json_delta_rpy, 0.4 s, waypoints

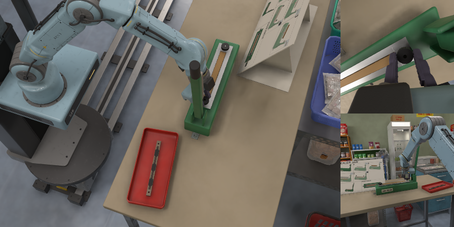R 662 85 100, 33 -10 -94, -31 -95 0, 27. Base. Camera 823 -599 1329, -18 42 -89, 94 34 -3

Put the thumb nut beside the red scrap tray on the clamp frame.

{"arm": {"position": {"x": -0.1, "y": 0.0, "z": -7.5}, "grip": 0.29}, "base": {"forward": 0.0, "left": 0.1, "turn_left": 0.0}}
